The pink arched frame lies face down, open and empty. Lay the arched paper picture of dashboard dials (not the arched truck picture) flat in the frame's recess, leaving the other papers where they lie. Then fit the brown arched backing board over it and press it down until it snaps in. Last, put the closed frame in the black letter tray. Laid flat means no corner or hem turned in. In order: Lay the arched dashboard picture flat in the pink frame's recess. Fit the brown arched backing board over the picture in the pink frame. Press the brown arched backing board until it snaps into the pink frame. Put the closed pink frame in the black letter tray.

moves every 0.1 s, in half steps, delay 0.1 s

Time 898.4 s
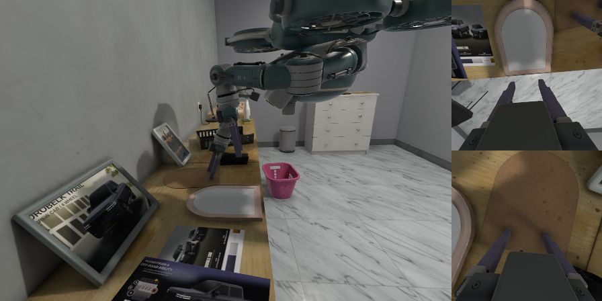C519 R477604469464593494484500599070e512515515 L507561413517599498510500599050e544505384

R582508499501514487500
R581508497501512487500
R583508496501510485500
R583508496501508485500
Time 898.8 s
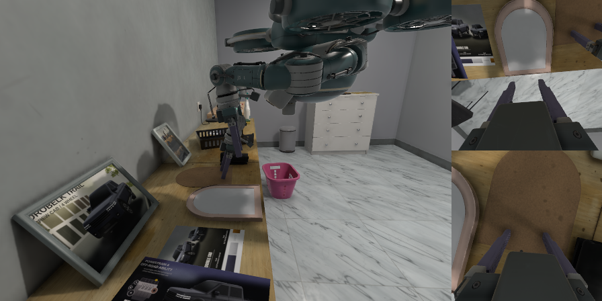C519 R492604468470595498493500600070e512515515 L507561413517599498511500599050e544505384

R581508495501508485500
R581508495501506485500
R583508494499504486500
R583508494499502486500
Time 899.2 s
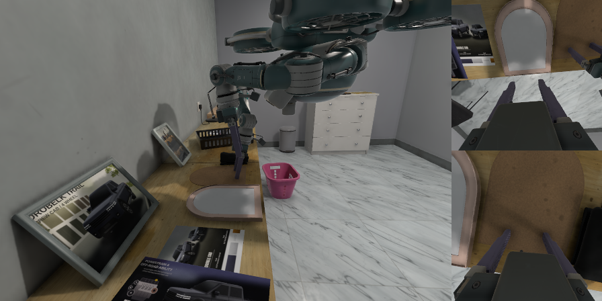C519 R507605467478598500498500600070e513517514 L507561413517599498511500599050e544505384

R582508492501502485500
R582508492501502485500
R580508493501502485500
R558506496499500488500
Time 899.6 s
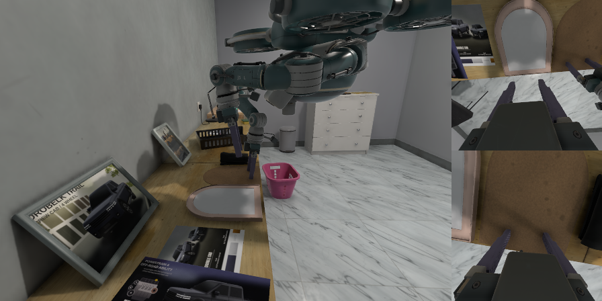C519 R522605465486599500500500600070e514519512 L507561413517599498511500599050e544505384

R531506500
hold
hold
hold
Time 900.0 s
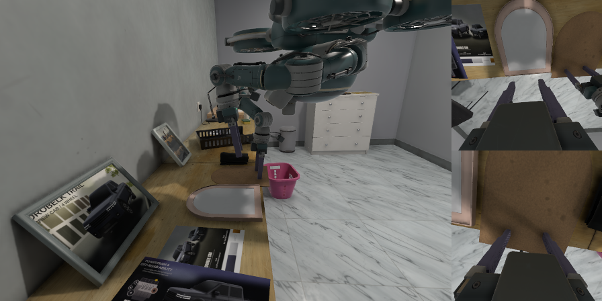C519 R529605465491600500500500600070e515521511 L507561413517599498511500599050e544505384

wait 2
R507490503498502498500
R509474502492502500500
R511466504479504498500 L500500500
R516470509465504497460
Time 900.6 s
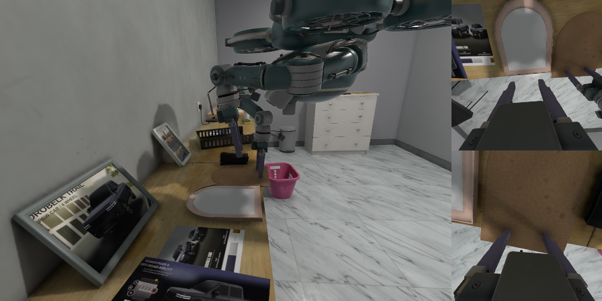C519 R530603465491600498501502600070e514520512 L508561413517598498511500599050e544505384

R526476515444508496460
R534480515433508494460
R529484510446508495500e557526629
R519488502465504499464e563534591
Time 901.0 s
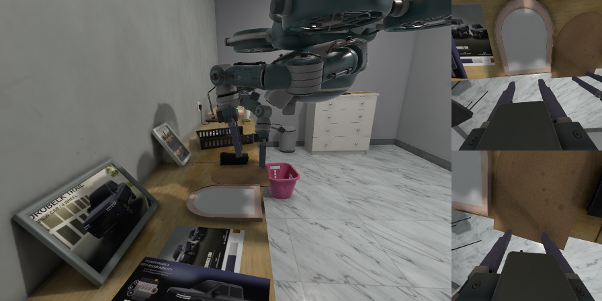C519 R534598467492595470505531595065e517520535 L507561413517599498511500599050e544505384

R511492496478504501500e579548571
R507496503482504502500e596554567
R506498507484504501500e603546562
R504500511484504501500e599532550
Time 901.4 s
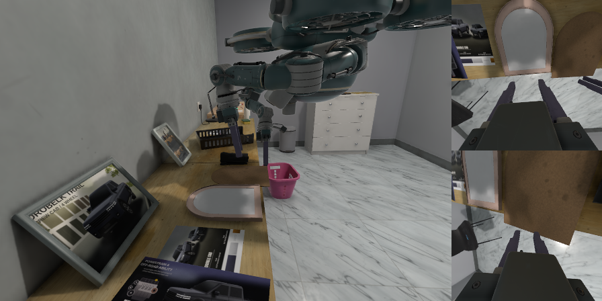C519 R538595467492584447509554584025e532529552 L507561413517598498511500599050e544505384

R504498507482506502500e584518537
R504498507482506502500e570508530
R508496507482504502500e556502525
R509494504480506502500e558500522
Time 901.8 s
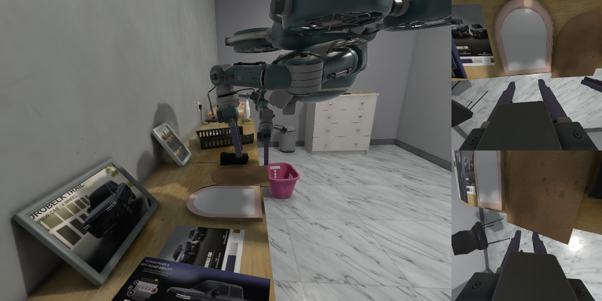C519 R539595469489577437511564577024e550534560 L507561413517598498511500599050e544505384

R510494506477510505500e576500520
R510492508475512507500e586496518
R510492510473512508500e579492514
R510492510471514508500
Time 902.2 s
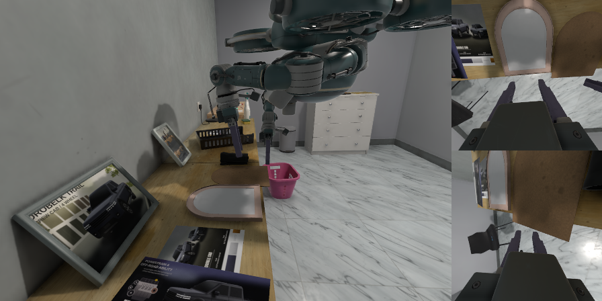C519 R540593470483566427512575565024e564533564 L507561413517598498511500599050e544505384

R511490512469516509500
R515486513460522515500
R517480521447534522500e570502485
R519478531440542527500e563518468
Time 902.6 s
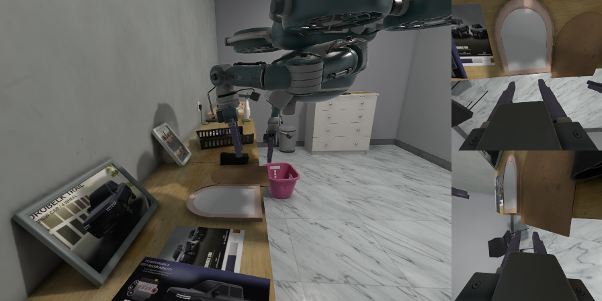C519 R543591473470547417512588545024e576531565 L507561413517598498511500599050e544505384

R514474538439546530500e550538448
R517476529448538526500e539542443
R511484514470520515500e521528463
R503492503489506504500
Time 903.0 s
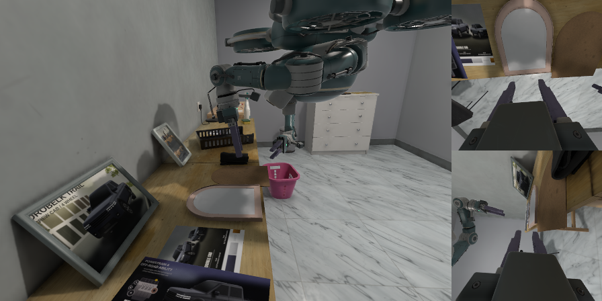C519 R547587480441505419502600505024e587537557 L508561413517598498511500599050e544505384

hold
hold
hold
R498508498e498508500 L500508500e500502498
R498524500e500524500 L500524500e500518498
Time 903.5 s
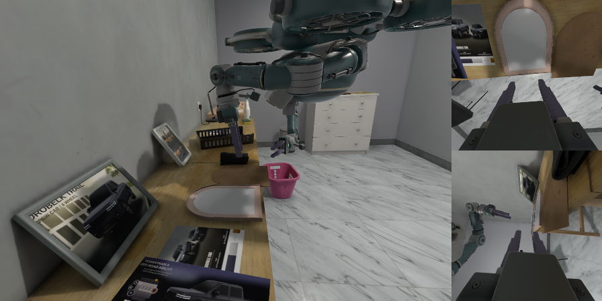C519 R547586480439500421500600500024e588538555 L507561413517599498511500599050e544505384

R500540500e500540498 L500540500e500538500
R502552500e499550494 L502552500e500548500
R500556500e496552493 L500556500e500550500
R500550498e499548496 L500552500e500548500
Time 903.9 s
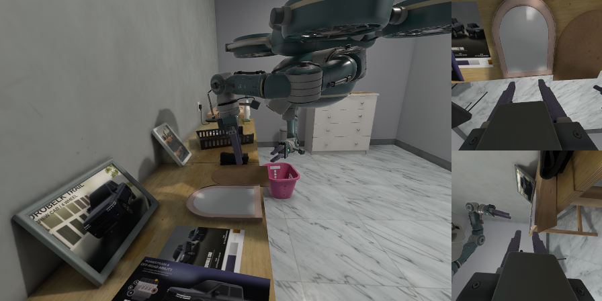C519 R547593480439500421500600500024e588545555 L507568413517599498511500599050e544511384

R500542500e500544500 L500544500e500544500
R500540500e500540502 L500540500e500542500
R500534500e501536506 L500532500e500538498
R500518500e502522510 Le500524498
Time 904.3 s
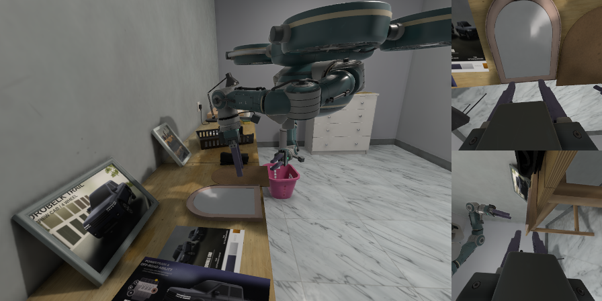C519 R547602480439500421500600500024e588554554 L508577413517598498511500599050e544520384

hold
hold
hold
hold
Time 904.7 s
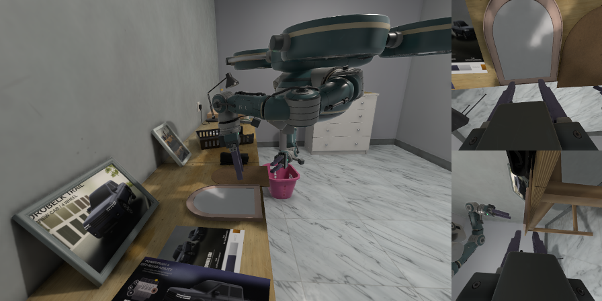C519 R547605480439500421500600500024e588557555 L508580413517599498511500599050e544523384

R490500500500500500488 L500502500
R478500503
R472500504500502500500e479504507
R475502505
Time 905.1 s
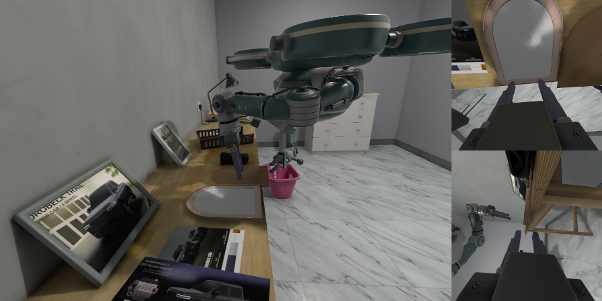C519 R546605480439500421500600500024e587557556 L508580413517598498511500599050e544523384

R484500503
hold
hold
R500502500500500500488
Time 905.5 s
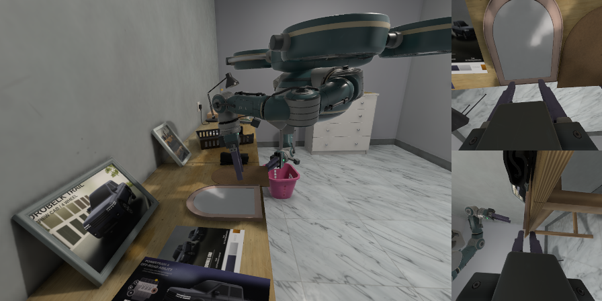C519 R541605481439500421500600500012e584558557 L508580413517598498511500599050e544523384

hold
hold
hold
R500496500
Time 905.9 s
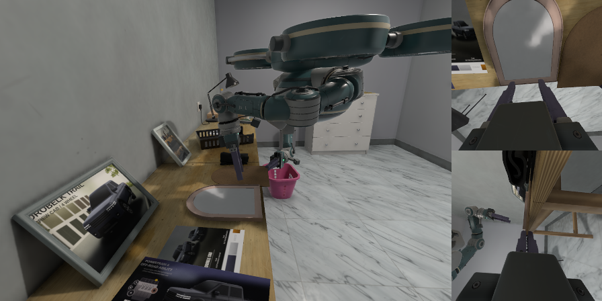C519 R541605481439500421500600500001e584558557 L508580413517598498511500599050e544523384

R499484496e494492510
R498472492e489488517
R495466477e486492513
R492470461e486502503
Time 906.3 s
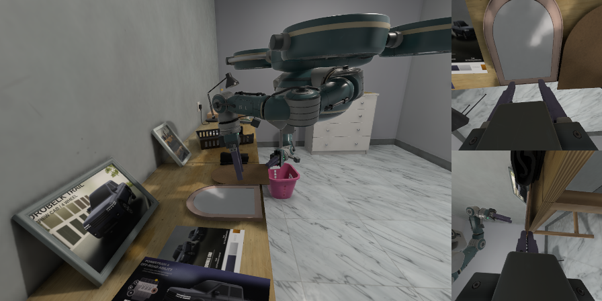C519 R541602480439501421501600500001e583556558 L508580413517599498511500599050e544523384

R485478440498498502500e484518485
R481488422e491532467
R478494407e497542449
R478498398500498500500
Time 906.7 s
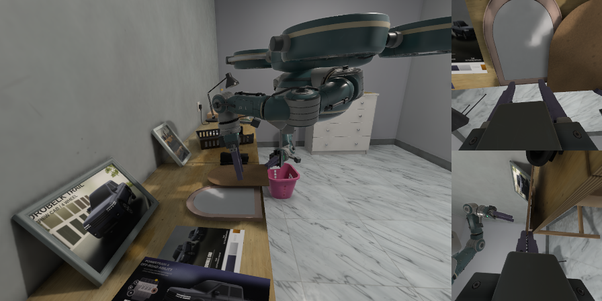C519 R538598467439500421500600500001e581559556 L508580413517598498511500599050e544523384

R478500396
R475502395
R477504401500498500500
R478506409
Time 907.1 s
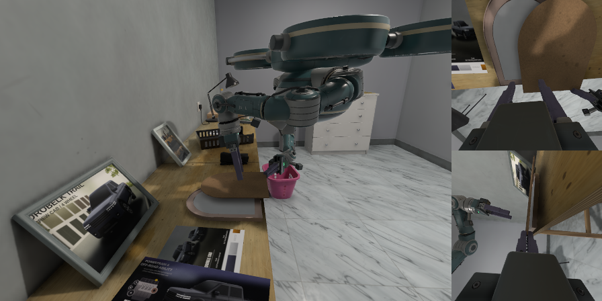C519 R534598448440500420500600500001e581568542 L508580413517598498511500599050e544523384

R480510425e473520434
R483512440
R485510458500498502500
R488508472
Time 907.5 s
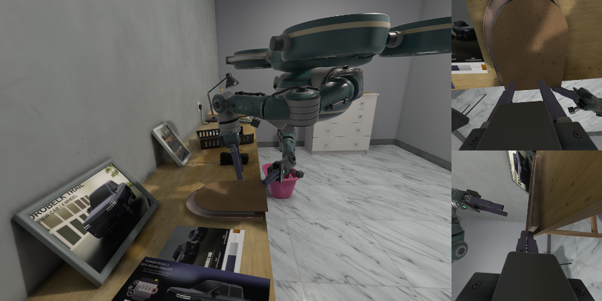C519 R529600431440500420500600500001e577573528 L507580413517599498511500599050e544523384

R493506487
hold
hold
R500498500
hold
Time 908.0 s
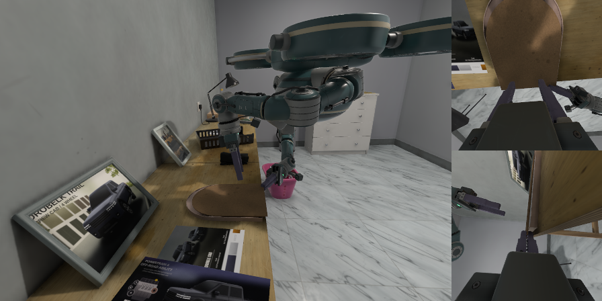C519 R528601428441500419500600500001e575573524 L508580413517598498511500599050e544523384

hold
R500500500
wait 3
R500500500500502500510
R500500500500502500509
hold
